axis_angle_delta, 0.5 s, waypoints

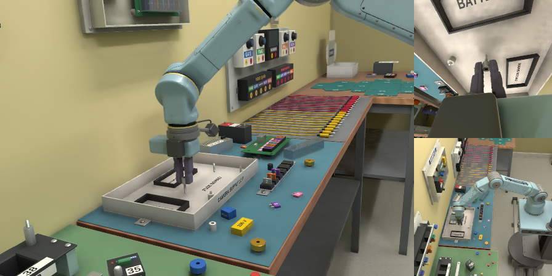R 649 199 39, 0 0 -100, 100 0 0, 11. Base. Camera 230 855 342, 47 -84 -27, -88 -47 -6

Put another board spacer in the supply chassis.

position: 0.0 0.0 -1.3; rotation: 0.03 0.38 0.92 0.1; gripper: 0.0
base: 0.0 -0.1 0.0
